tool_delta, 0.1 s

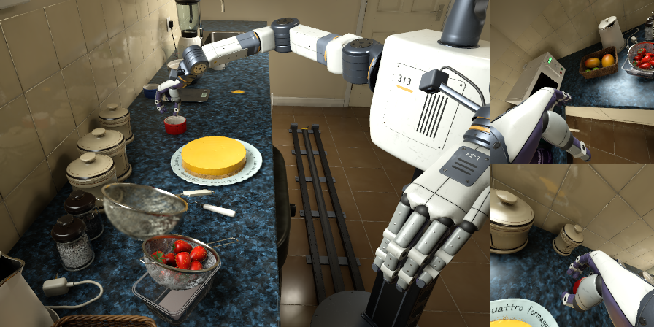R -266 511 1158, -5 100 -1, -91 -4 41, 34, tips 15 22 124, 24 72 125, 6 71 125, -10 40 66, -21 39 59. L 213 314 311, 0 100 0, 84 0 54, 96, tips 15 12 123, 21 -106 124, 4 -106 125, -13 -107 122, -28 -104 102. Base. Camera 665, 1 53 85, 100 -1 0

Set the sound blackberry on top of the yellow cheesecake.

R554470498498502480500t500500500i500499500r500500500l500501499 L500500500
